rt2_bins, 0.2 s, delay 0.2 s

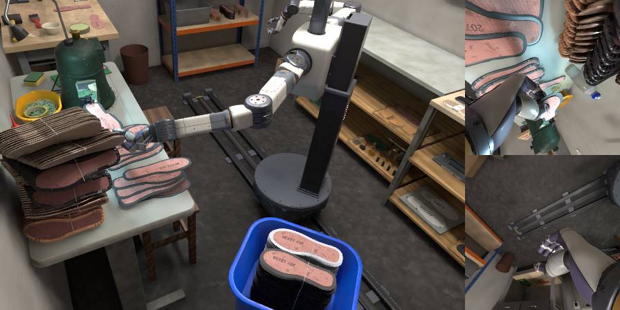R 460 -564 884, 92 -23 -31, -30 8 -95, 21, tips 15 29 125, 21 65 125, 4 65 125, -12 65 122, -28 67 109. L 516 798 906, 99 1 13, -12 -7 99, 0, tips 15 -37 124, 21 -52 125, 4 -51 125, -12 -49 122, -28 -50 109. Base. Camera -268 1544 1706, 30 -70 -65, -89 -44 6

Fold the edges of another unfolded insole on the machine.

0 128 128 128 128 128 128 199 128 128 128 128 128 128 128 128 128 128 128 128 128 128 128 131 132 128 128 128 120 255 128 128 128 128 128 128 128 128 128 128 128 128 128 128 128 128 128 128
